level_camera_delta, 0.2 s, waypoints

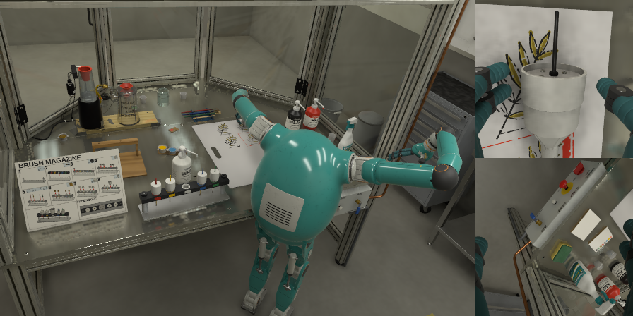R 865 990 1426, -33 91 25, -87 -39 29, 126, tips 0 -75 146, 12 74 147, -12 74 147. L 198 1280 2226, 23 92 32, 90 -33 30, 84, tips 0 51 146, 12 -50 147, -12 -50 147. Base. Camera 1334, 6 58 81, 99 -11 0

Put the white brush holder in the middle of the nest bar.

R500501499500500500500t500500500i500500500m500500500 L501504501500500501490t500492500i500508500m500508500 B500500500
